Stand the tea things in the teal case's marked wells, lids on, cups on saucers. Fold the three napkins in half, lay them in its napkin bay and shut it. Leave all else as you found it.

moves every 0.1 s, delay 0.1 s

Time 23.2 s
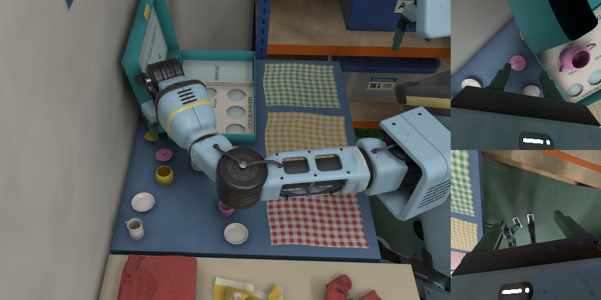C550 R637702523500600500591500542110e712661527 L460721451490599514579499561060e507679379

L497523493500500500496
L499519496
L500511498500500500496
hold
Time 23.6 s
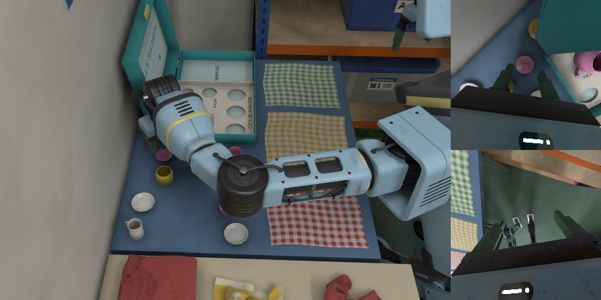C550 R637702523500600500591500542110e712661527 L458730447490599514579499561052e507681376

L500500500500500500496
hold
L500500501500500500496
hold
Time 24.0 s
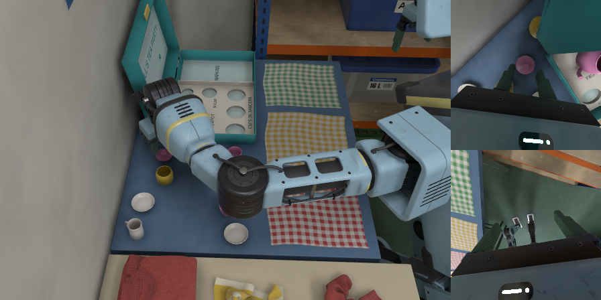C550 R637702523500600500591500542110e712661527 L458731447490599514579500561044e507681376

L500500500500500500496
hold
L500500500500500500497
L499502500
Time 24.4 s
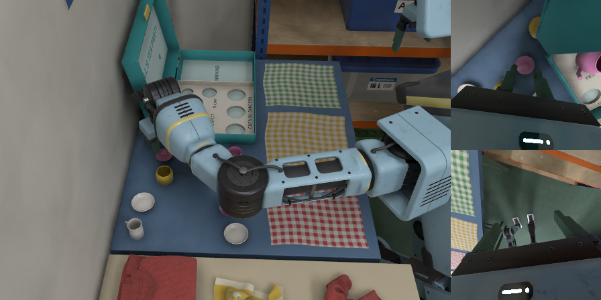C550 R637702523500600500591500542110e712661527 L458731447490599514579500561036e507681376

L499506500500500501497
L498511501
L498515502
L498514502e498499504
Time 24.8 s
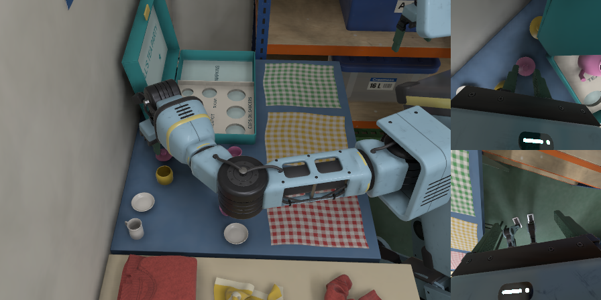C550 R637702523500600500591500542110e712661527 L457733447489598514579500561030e507681376

L499510501
L499505501
hold
hold
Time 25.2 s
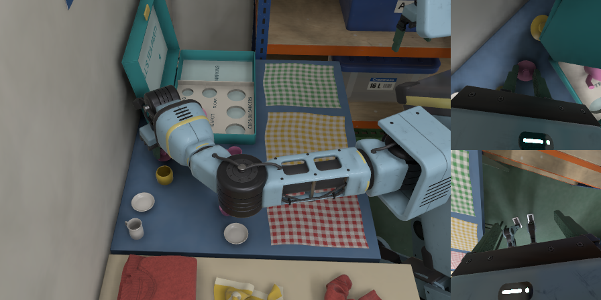C550 R637702523500600500591500542110e712661527 L457738448489598514579500561030e507681377

L500500500500500500497
hold
L500500500500500500497
L500500500500500500497
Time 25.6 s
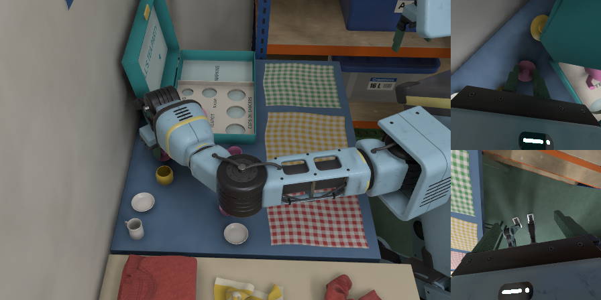C550 R637702523500600500591500542110e712661527 L457738448489598514579500561027e507681378

hold
L500500500500500500497
hold
L500500500500500500497
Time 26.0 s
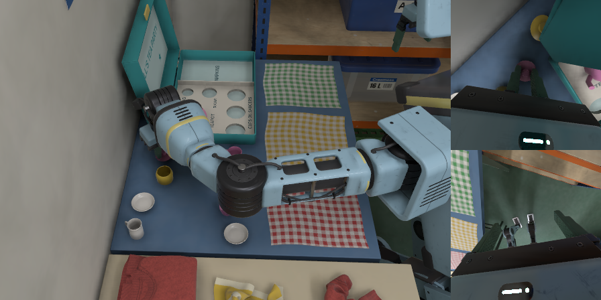C550 R637702523500600500591500542110e712661527 L457738448489598514579500561021e507681378

hold
L500501500500500500497
hold
L500501500500500500497
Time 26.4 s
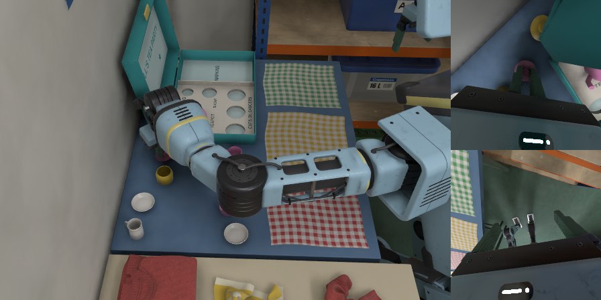C550 R637702523500600500591500542110e712661527 L457737448489598514579500561014e507681377

hold
L500501500500500500497
hold
L500501500500500500497
L500501500500500500497
L500501500500500500497
L500501500500500500497
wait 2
L500492500500500500497
L500481501
L501472502
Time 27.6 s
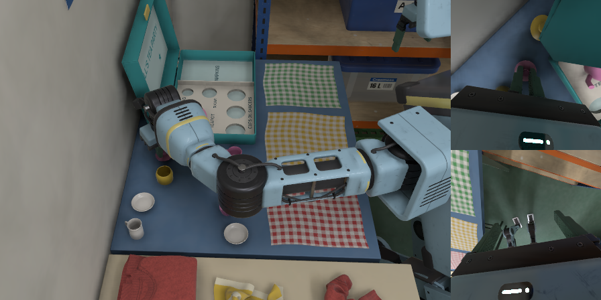C550 R637702523500600500591500542110e712661527 L457736448489598514579500561013e507681377

L502468505
L507468512
L512471520499501500500
L516481525499502499500
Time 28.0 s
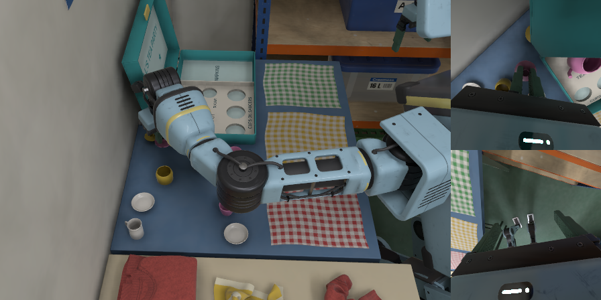C550 R637702523500600500591500542110e712661527 L458723451489598514579500561013e507679379

L517490528500503499500
L519497530500503500500
L520500531500503500500e498495520
L520501532500504500500
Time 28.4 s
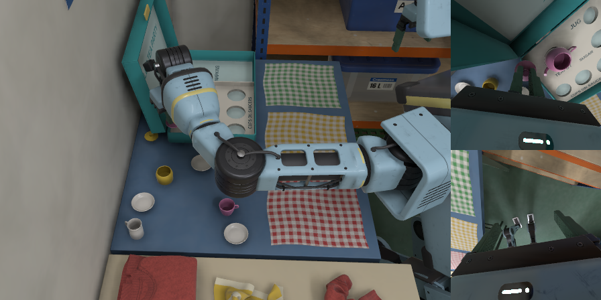C550 R637702523500600500591500542110e712661527 L466718462490599514582500558013e506678387

L520500531500503500500
L518504528
L515507524500501500500
L510510515
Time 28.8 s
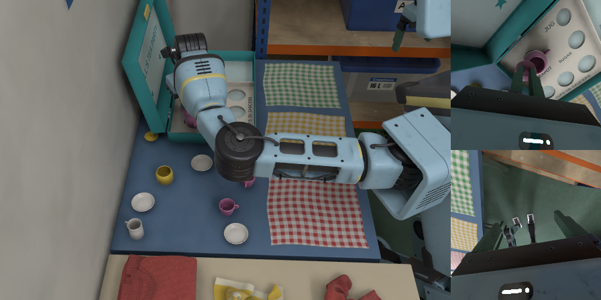C550 R637702523500600500591500542110e712661527 L474719476490599514584500555013e506677396

L505511507
L501507502
hold
L500500500
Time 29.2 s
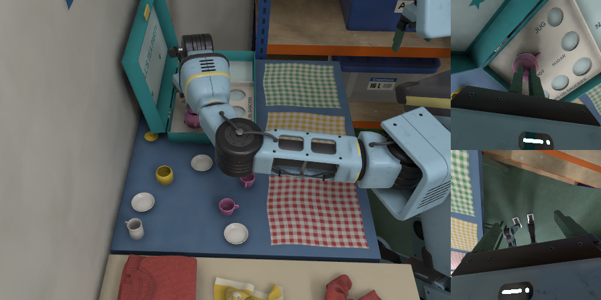C550 R637702523500600500591500542110e712661527 L477723480491599514584500554013e506678399

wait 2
L501502500
L502504501
L501505501
L500505500
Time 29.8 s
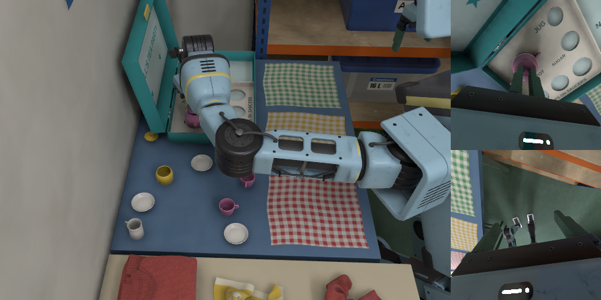C550 R637702523500600500591500542110e712661527 L478723480491599514584500554013e506678399

L500505500
L500504500
L500503500
L500503500
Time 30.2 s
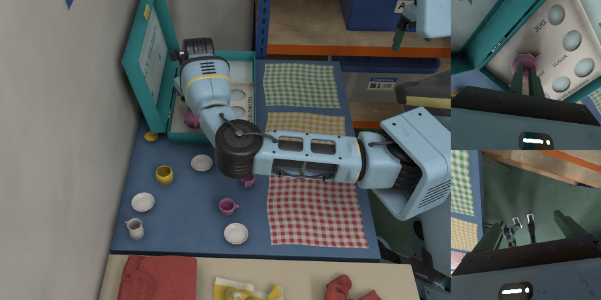C550 R637702523500600500591500542110e712661527 L478726480491599514584500554013e506679399

hold
hold
L500500500
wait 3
L500500500500500500522
hold
hold
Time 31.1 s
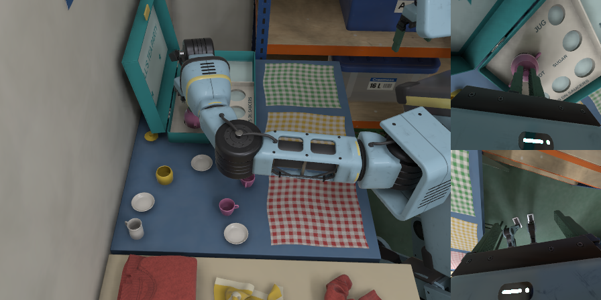C550 R637702523500600500591500542110e712661527 L478726480491599514584500554015e506679399

hold
L500496499
L501486498
L502481497
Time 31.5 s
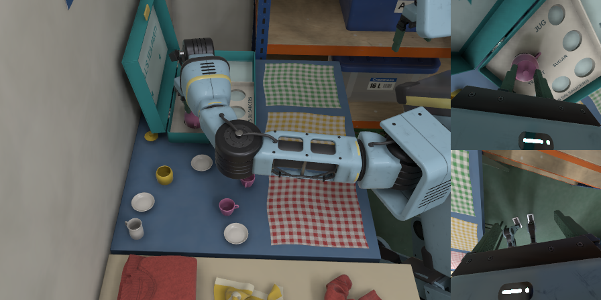C550 R637702523500600500591500542110e712661527 L478725480491599514584500554035e506679399

L502488498
hold
hold
L497500492500499500509
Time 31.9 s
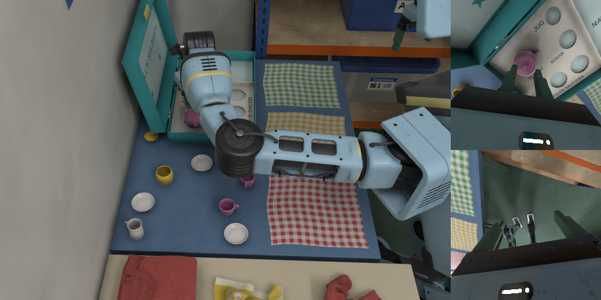C550 R637702523500600500591500542110e712661527 L478720479491599514584500554035e506678398

L494500482500498500525
L490500472500496499500
L488501466500496499500
L488501463500496500500
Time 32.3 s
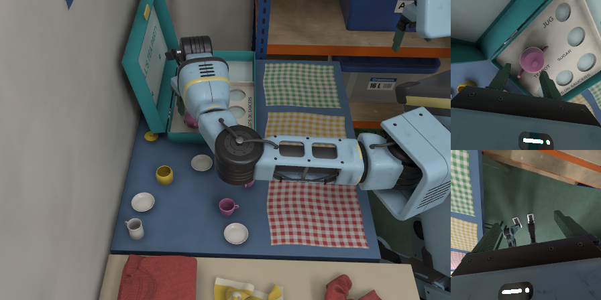C550 R637702523500600500591500542110e712661527 L476720472490599514582500557060e506678393

L488501462500496500500
L487501462500496500500
L487501462500496500500
L488502463500496500500
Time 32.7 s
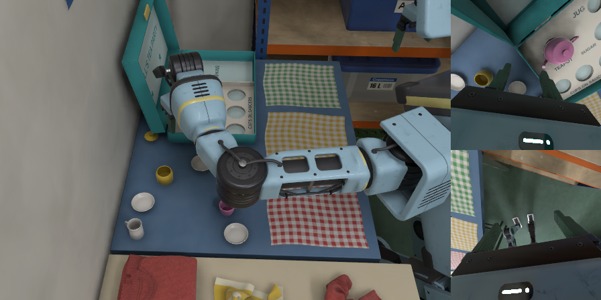C550 R637702523500600500591500542110e712661527 L470720456489599514579500562060e507679379

L488502463500496499500
L488503464500496499500
L488504466500496500500
L490509471
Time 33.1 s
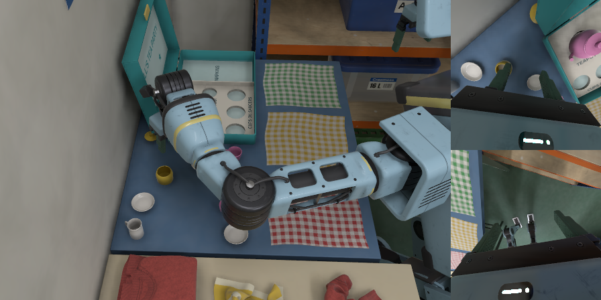C550 R637702523500600500591500542110e712661527 L465721440489599513575499566060e510679367

L492513476
L494514482
L496512488
L498507493
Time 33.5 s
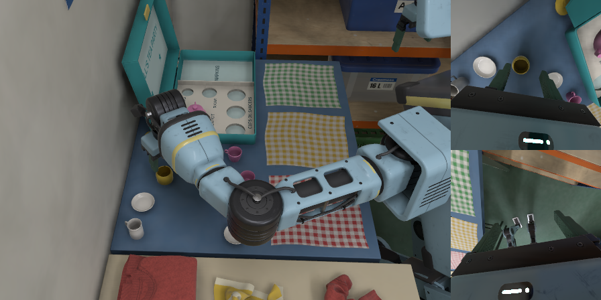C550 R637702523500600500591500542110e712661527 L461726429489599513574500568060e512679360

hold
hold
hold
L499504500
L498508500
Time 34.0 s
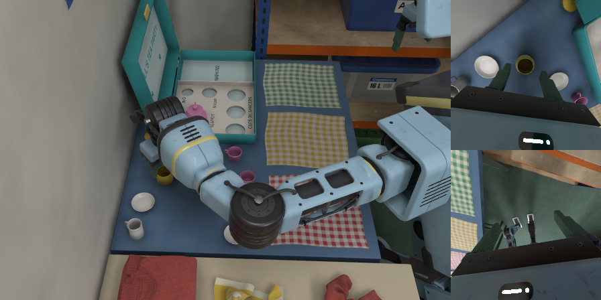C550 R637702523500600500591500542110e712661527 L460728427489599513574500568060e513679359

L498512500
L498515500
L498516500
L498515501
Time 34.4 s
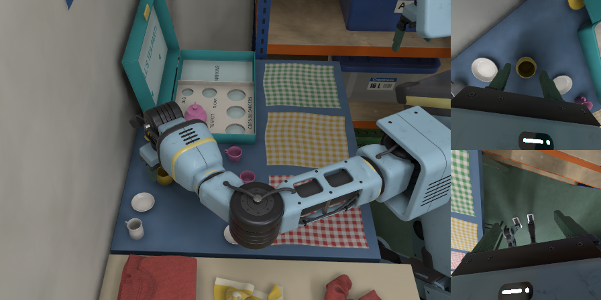C550 R637702523500600500591500542110e712661527 L460733427489599513574500568060e513680359

L498511502
L499508501
hold
hold
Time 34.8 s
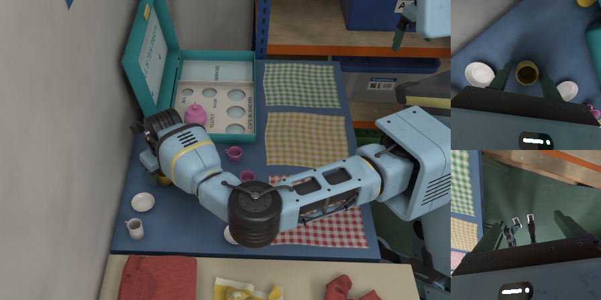C550 R637702523500600500591500542110e712661527 L459738428489599513574500568060e512680360

L500500500500500501497
L500500500500500501497
L500500500500500500497
L500500500500500500497
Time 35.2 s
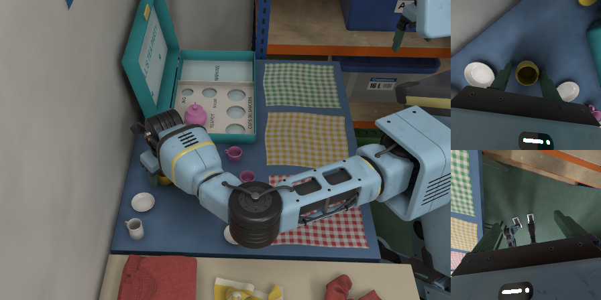C550 R637702523500600500591500542110e712661527 L459738428488598513574500568057e513680360

L500500501500500500497
L500500500500500500497
L500500500500500500497
L500500500500500500497
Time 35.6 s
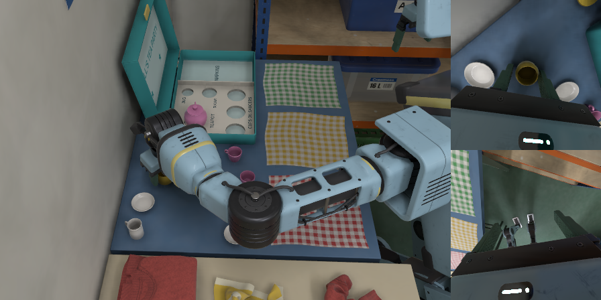C550 R637702523500600500591500542110e712661527 L459738428488598513574500568051e513680360

L500500500500500500497
L500500500500500500497
L500500500500500500497
L500500500500500500497
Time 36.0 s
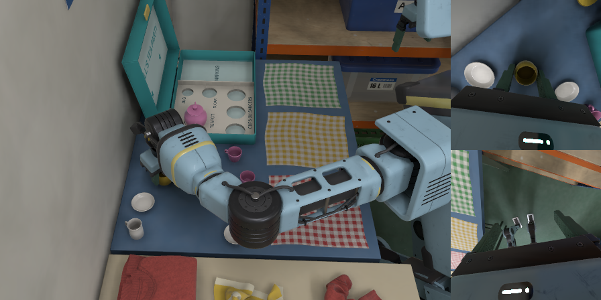C550 R637702523500600500591500542110e712661527 L459738428488598513574500568045e513680360

hold
L500500500500500500497
L500500500500500500497
L500500500500500500497
L500500500500500500497
L500500500500500500497
L500500500500500500497
L500498500500500500497
L500490501500500500497
L500480501500500500497
L501472504500501500497
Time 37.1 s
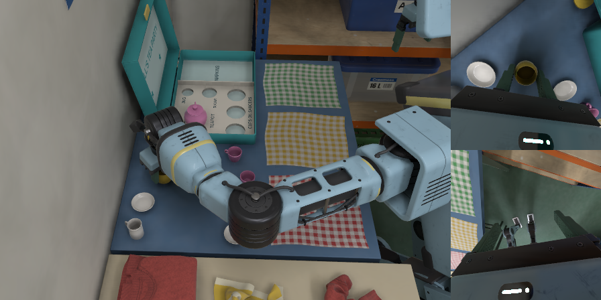C550 R637702523500600500591500542110e712661527 L459735428488598513574500568044e513680360

L502468508500502500497
L506470518500503500497
L509475527500505500497
L514486531499505500497
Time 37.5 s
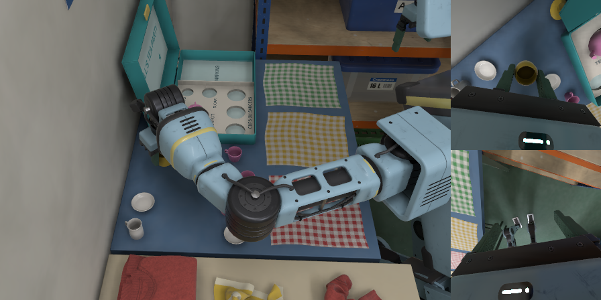C550 R637702523500600500591500542110e712661527 L461722434488598514576500565044e511679362

L517496531499504499497
L522500530500503499497
Re500500499 L526500530500502500497e496497513
L529500530500502500497
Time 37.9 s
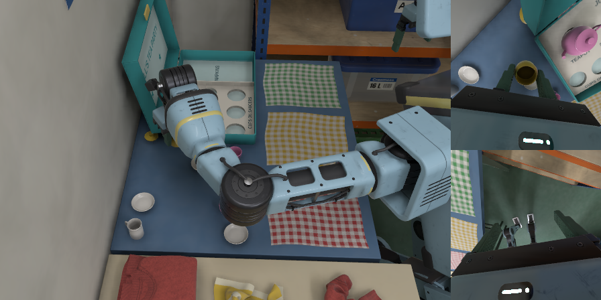C550 R637702523500600500591500542110e712661527 L469720447490599513579500561044e509679371

L531499530501503500497
L531501530500503499497
L530500531500503499500
L527500531500502500497e496497523
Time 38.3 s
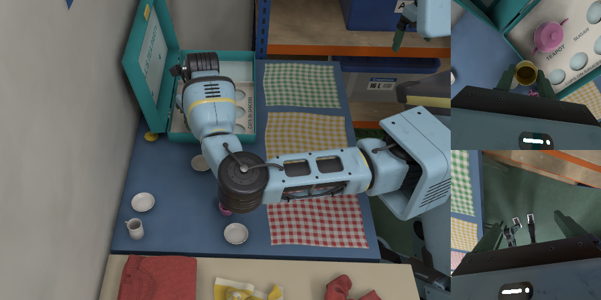C550 R637702523500600500591500542110e712661527 L482720460490599514582500557044e507679378

L522500531500502500497e497497524
L515499533500503500497e497496530
L509500534500503500500
L501499535501503500500
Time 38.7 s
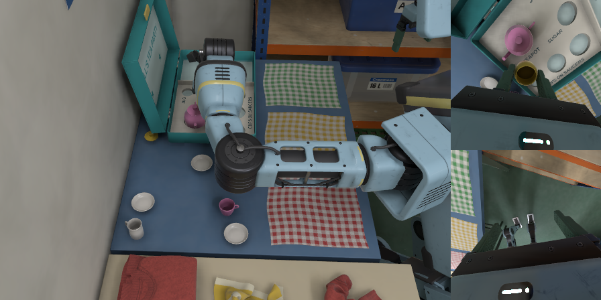C550 R637702523500600500591500542110e712661527 L491720474491599514584500554044e506678389

L494500536501503500500
L489500538500503501500
L486500540500503501500
L487499539500504501500
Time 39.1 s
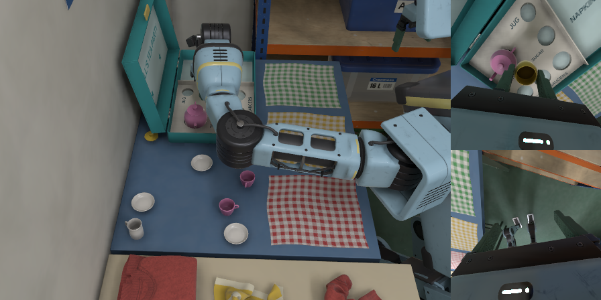C550 R637702523500600500591500542110e712661527 L488720490492599515586500550044e506677405

L489500536501504501500
L495505534
L501513531501501501500
L504520523e508504522
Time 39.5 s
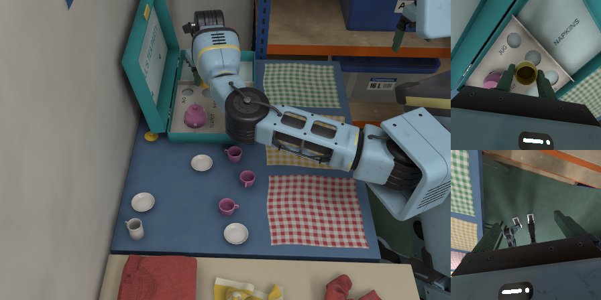C550 R637702523500600500591500542110e712661528 L485722506493599515588499547044e511677422

L504524513
L502521505
L501517502
L501509501
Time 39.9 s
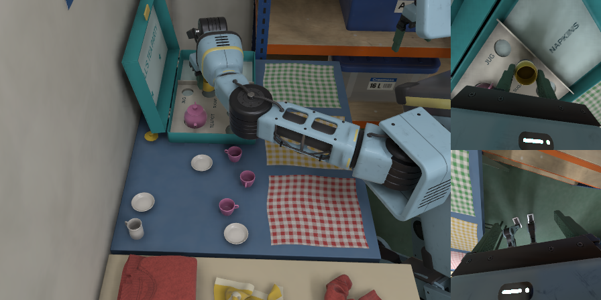C550 R637702523500600500591500542110e712661528 L487731511492598516589500546044e513680429

L501503500
L500500499
hold
hold
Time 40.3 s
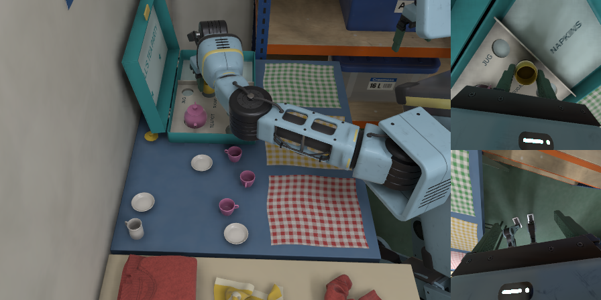C550 R637702523500600500591500542110e712661528 L487732511492598516589499546044e513681428

hold
L500501500
L501503499
L501505498
L500506499
L500506500
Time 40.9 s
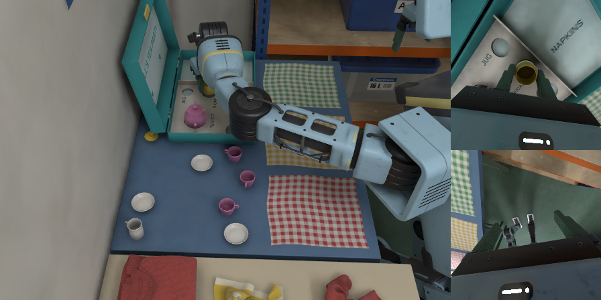C550 R637702523500600500591500542110e712661528 L487734511492598516589500547044e513682428

L500506500
L500505500
L500505500
L500505500
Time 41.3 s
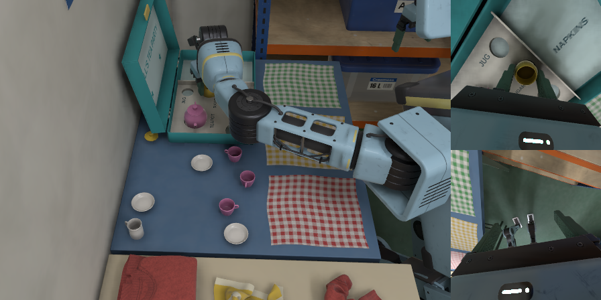C550 R637702523500600500591500542110e712661528 L487736510492598516589499546044e513683428

L500504500
hold
L500502500499500500497
L500502500499500500497
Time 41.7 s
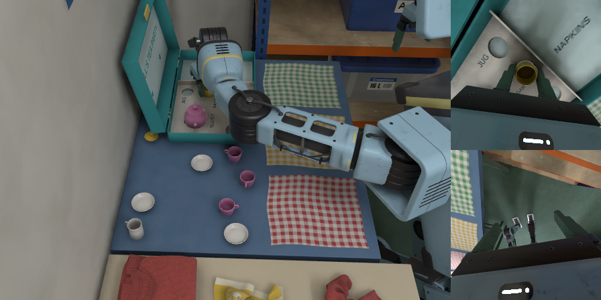C550 R637702523500600500591500542110e712661528 L487737510492598516589499546044e513684428

hold
L500500500500500500497
L500500500500500500497
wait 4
L500500500500500500510
L500500500500500500509
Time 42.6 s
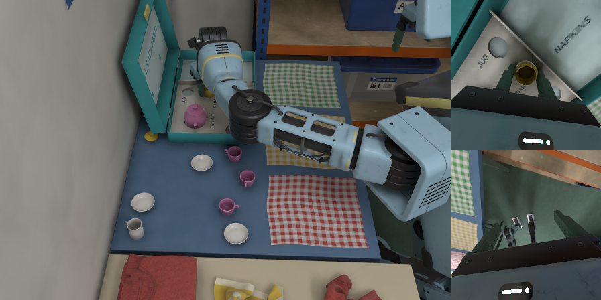C550 R637702523500600500591500542110e712661528 L487737510492599515589500546044e513684428

hold
L500498499
L501493499
L501487498
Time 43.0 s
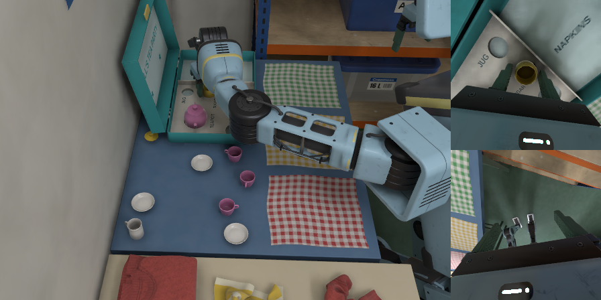C550 R637702523500600500591500542110e712661528 L487737510493599515589500546053e513684428

L501483498
L501481497
L502481497
L501485497
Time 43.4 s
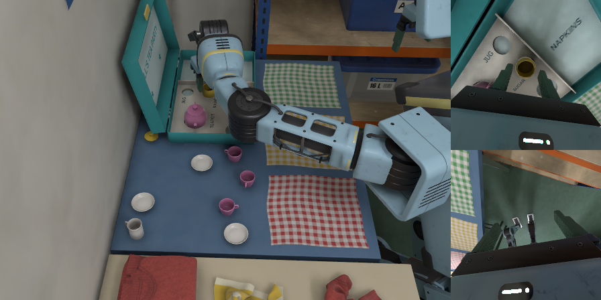C550 R637702523500600500591500542110e712661528 L488730509492599515589500546053e513681427

L501489498
L501494499
hold
hold
